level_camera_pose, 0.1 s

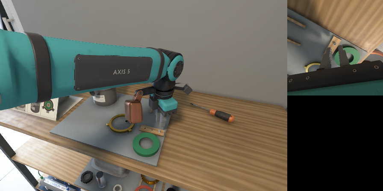R 65 385 407, 0 100 0, 39 0 -92, 19. Base. Camera 461, 0 55 83, 100 0 0
R516596352500600500539500408019 B500500500

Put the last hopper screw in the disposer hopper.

R516598352500600500539500408019
